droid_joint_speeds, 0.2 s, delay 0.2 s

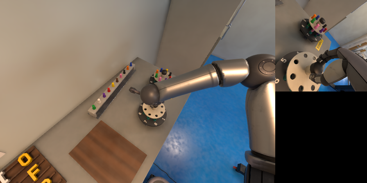R joints 140 47 27 111 -88 -90 144, 436 -306 125, -1 0 -100, -14 -99 0, 33, tips 13 16 104, 20 61 105, 5 62 105, -8 36 47. Torso joints 770. Base. Camera 354 31 630, 30 -54 -79, -82 -57 8

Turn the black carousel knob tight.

[0.93, 1.02, -0.67, 0.36, -0.78, 0.59, -2.00, 0.56, 0.000, 0.000, 0.000, 0.000, 0.000, 0.000, 0.000, 0.000, 0.000, 0.000, -0.007, 0.014, -0.003, 0.000, 0.000, 0.00]
